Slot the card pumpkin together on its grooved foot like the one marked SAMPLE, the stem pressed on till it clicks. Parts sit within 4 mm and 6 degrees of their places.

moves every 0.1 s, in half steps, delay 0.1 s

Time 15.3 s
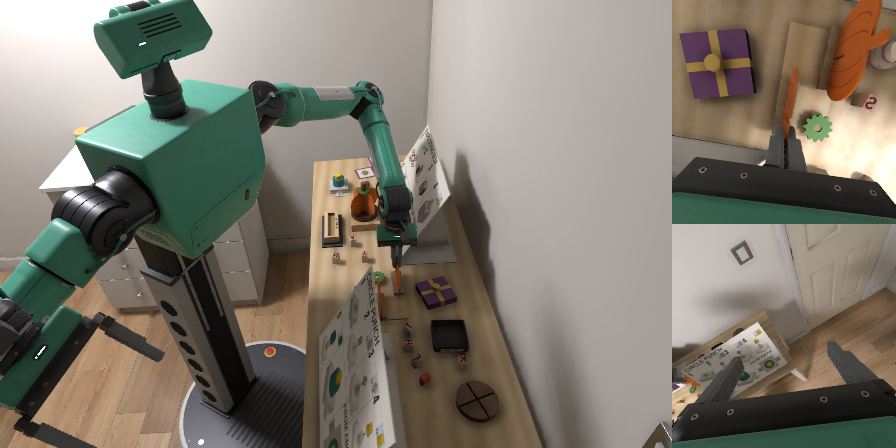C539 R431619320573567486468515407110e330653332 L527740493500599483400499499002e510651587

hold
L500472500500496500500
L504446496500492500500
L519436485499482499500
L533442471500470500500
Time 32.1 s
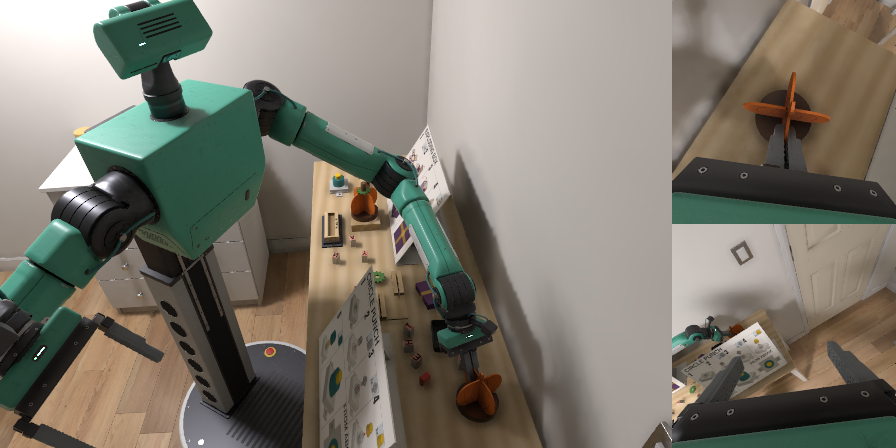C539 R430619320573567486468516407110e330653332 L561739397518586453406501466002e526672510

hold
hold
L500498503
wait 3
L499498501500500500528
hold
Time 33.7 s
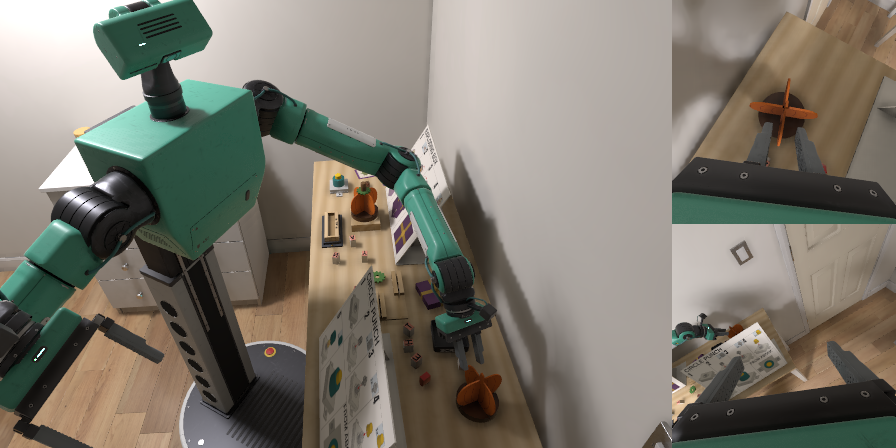C539 R431619320573567486468516407110e330653332 L559726400518587453406501466030e529668515

L455500588500502503532
L452512594501502501500
L450514595
L449516594501504501500
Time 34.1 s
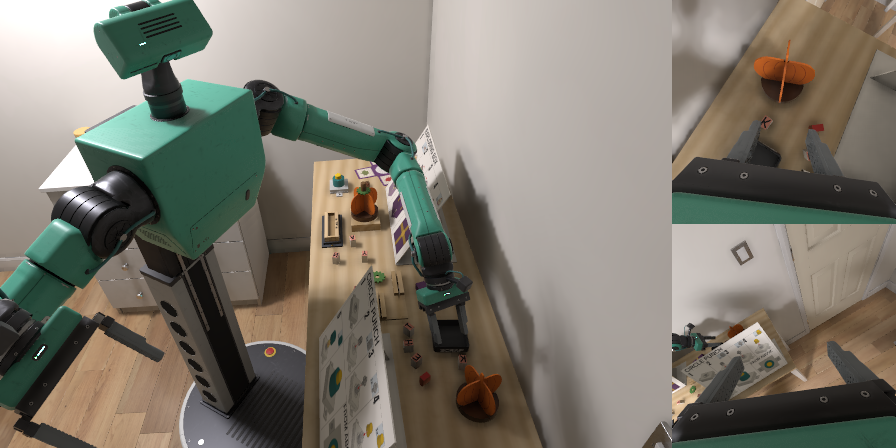C539 R431619320573567486468516407110e330653332 L550726419517587453406501467062e529667534

L450514593
L452514594
L452514594e475482586
L452512594500502503500
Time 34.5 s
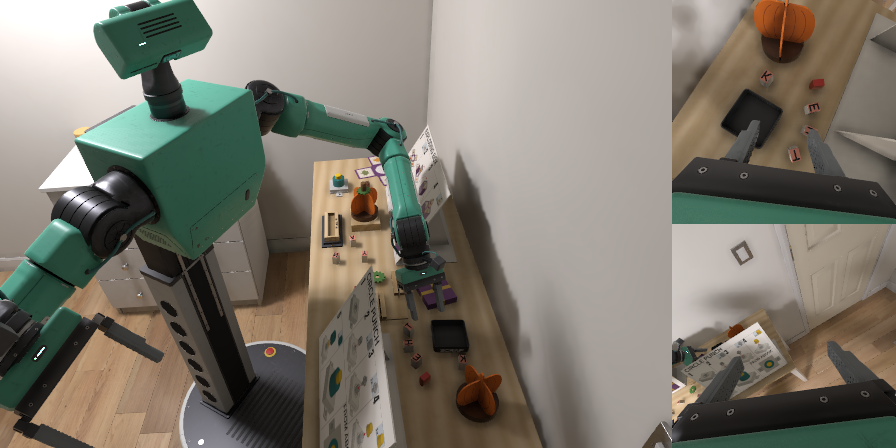C539 R431619320573567486468516407110e330654332 L540729439516587453405501468062e524666554

L450512593
L450514593500502500500
L450512593500504500500
L453512593
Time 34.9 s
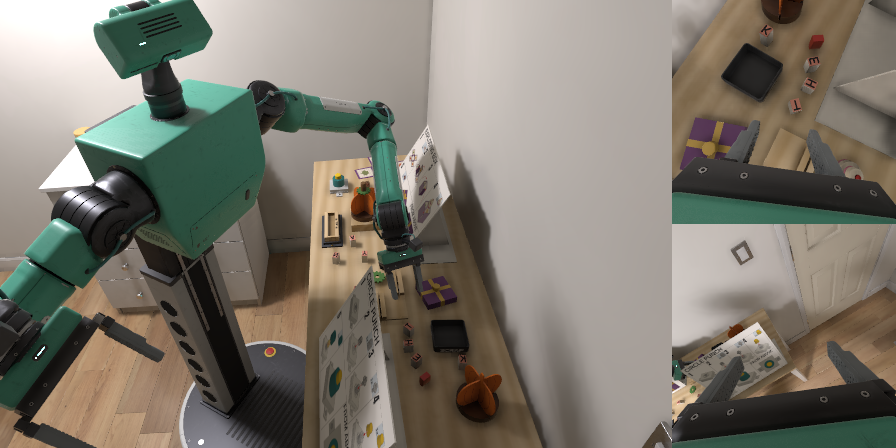C539 R431619320573567486468516407110e330653332 L530732459515587453405500469062e517661573

L453514593501502501500
L452516591
L453520590e464450557
L453524587500502500500
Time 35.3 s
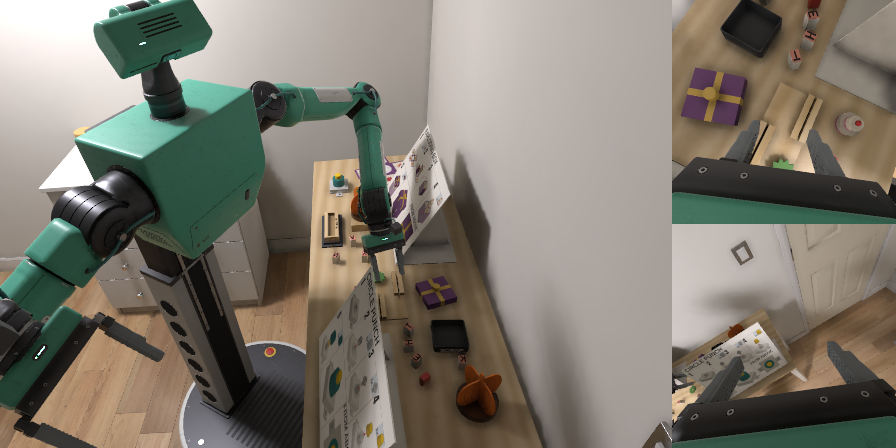C539 R431619320573567486468516407110e329653332 L520735479514587453404500471062e507652589

L458528577
L468532559501502501500
L480528539
L491514520
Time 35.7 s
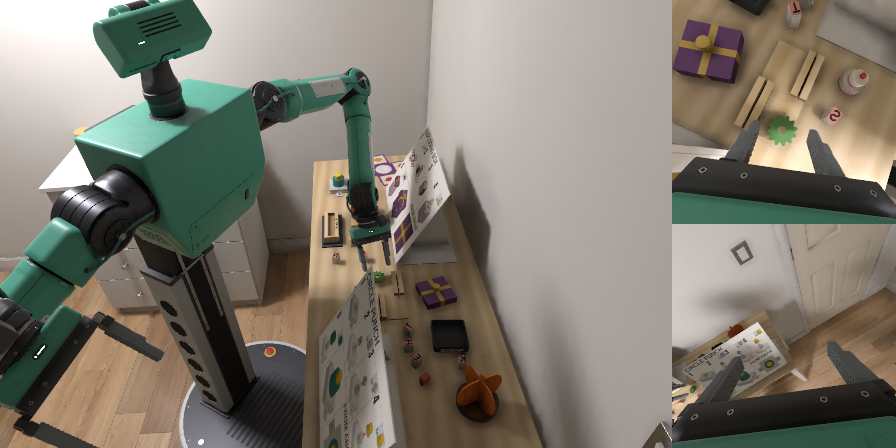C539 R430619320573567486468515407110e329653332 L512742494513587453404500472062e501644598

hold
hold
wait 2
L497500500
L499502499
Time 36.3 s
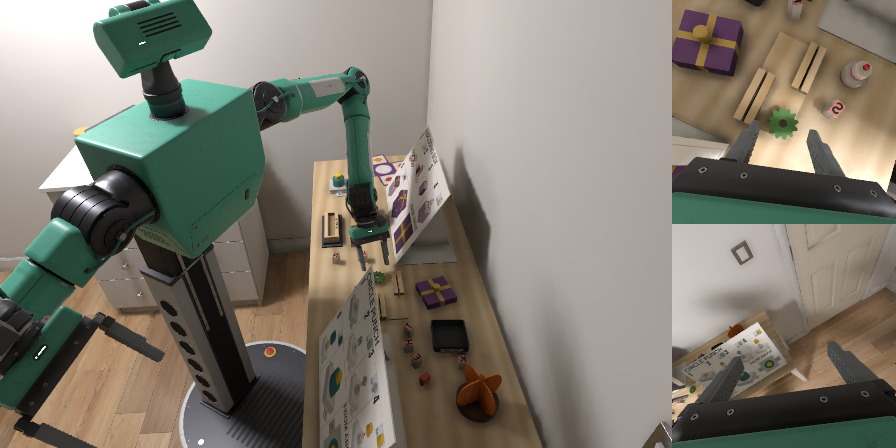C539 R431619320573567486468515407110e329653332 L512743495513588453404500472062e500644599

hold
hold
hold
L499498501500494500500
L499498501501486501500
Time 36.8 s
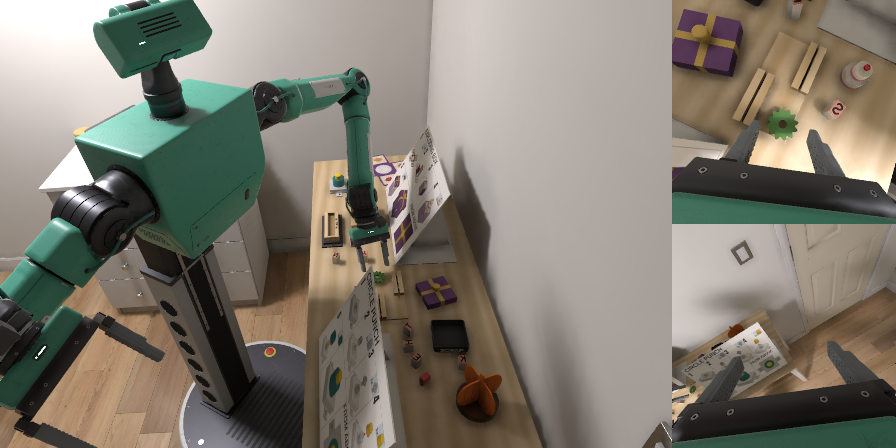C539 R431619320573567486468515407110e329653332 L512743495513588454404500472062e500644598

L499498501504480501500
L499498499504476501500
L499500499504474501500
L497500500506472503500
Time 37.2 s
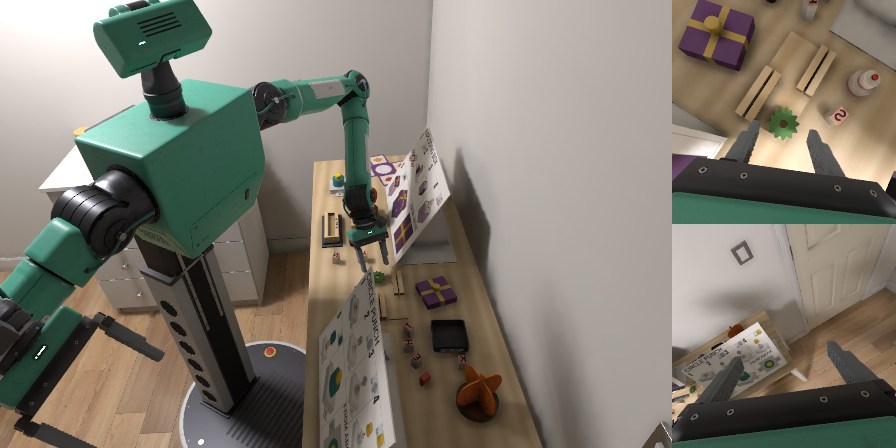C539 R431619320573567486468515407110e329653332 L512743495518589458409499459062e500646598

L497500500506470503500
L497498500506468503500
L496498499506468503500
L496500499506468503500
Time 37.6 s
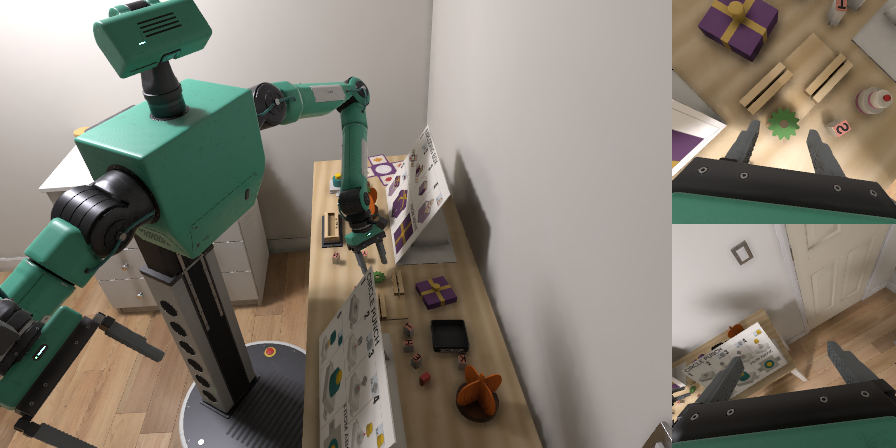C539 R431619320573567486468515407110e329653332 L511743495525591466421499439062e500651596

L497500500506470503500e507524485
L496498501504470504500
L496498499504468504500
L496500499504468504500
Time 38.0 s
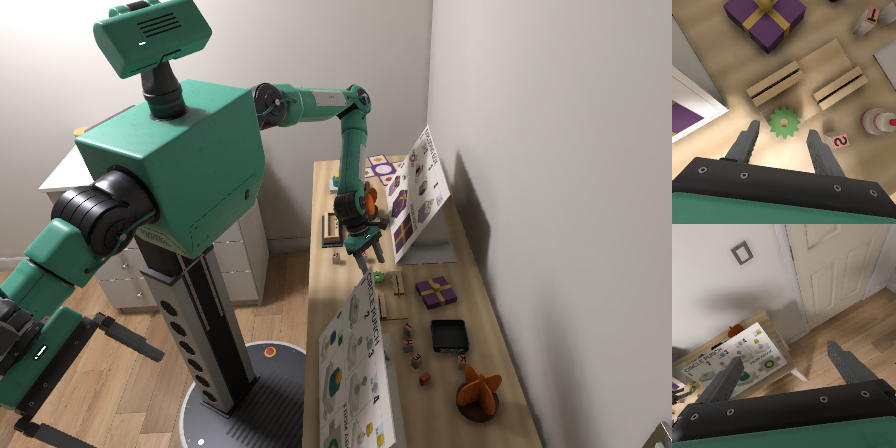C539 R431619320573567486468515407110e330653332 L511743494529593476437500422062e500657593

L494500500503468506500
L496500501503470506500
L497502500503472506500
L499504499504472504500
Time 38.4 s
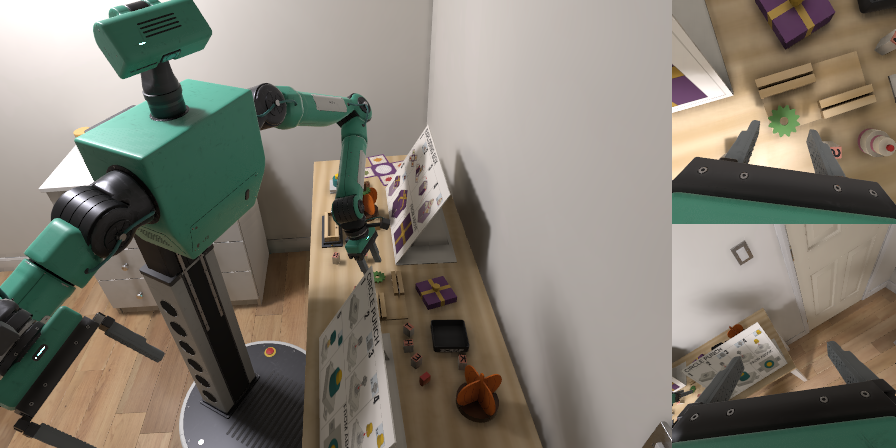C539 R431619320573567486468515407110e330653332 L510743494530594485458499409062e500662590

L501510499503476503500
L504518499500482503500
L510526499500490503500
L513528499
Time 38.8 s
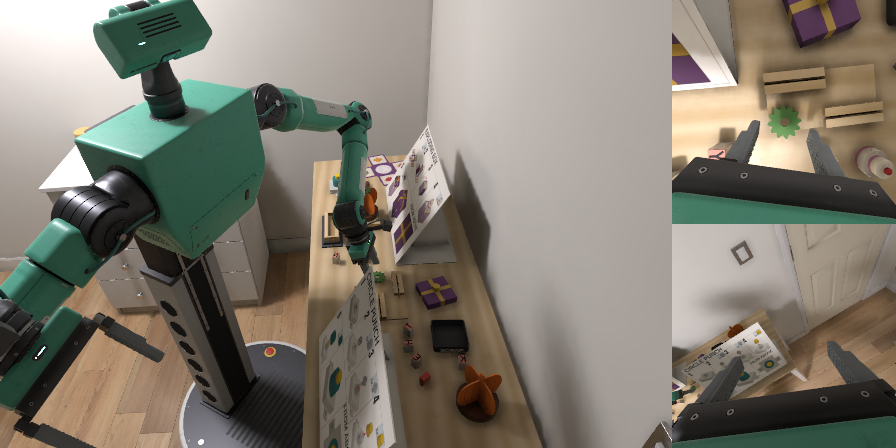C539 R431619320573567486468516407110e330653332 L511746493529595492475500403062e500667587

L511524500
L507518499
hold
Le506496497
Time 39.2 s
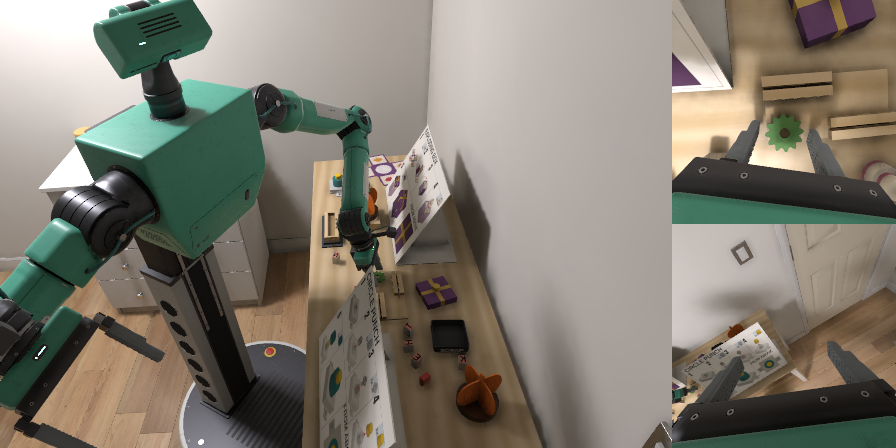C539 R431619320573567486468515407110e330653332 L513751493528596493476500403062e500670585

L500498503500500500477
L500500503
hold
hold
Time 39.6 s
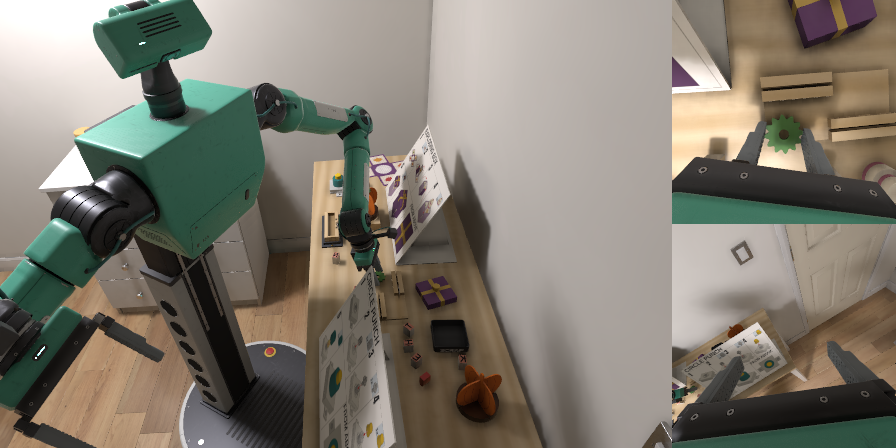C539 R431619320573567486468515407110e329653332 L513752493528596493476500403046e501669585

hold
L499500501500500500492
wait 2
L506472497500502500500
L516444490
L540440472500504500500
L564450454
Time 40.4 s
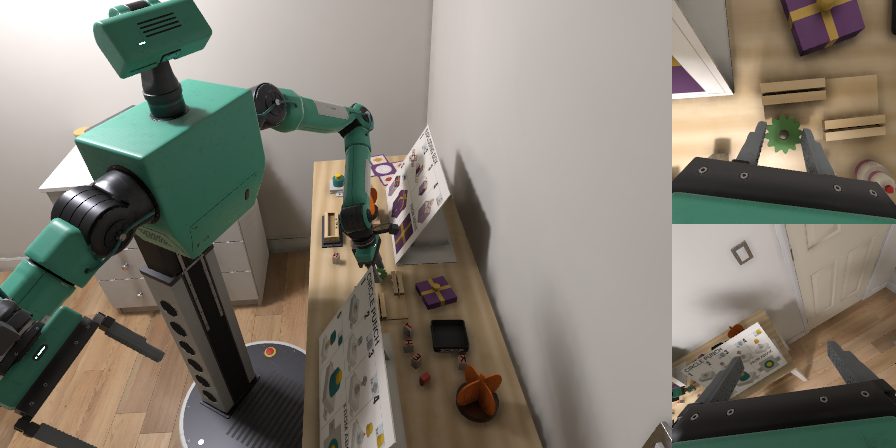C539 R431619320573567486468515407110e329653332 L515746492528596493475500403046e502667585

L576458443500504500500
L582466438499506499500e540510444
L579474432e542512437
L575476428499504499500
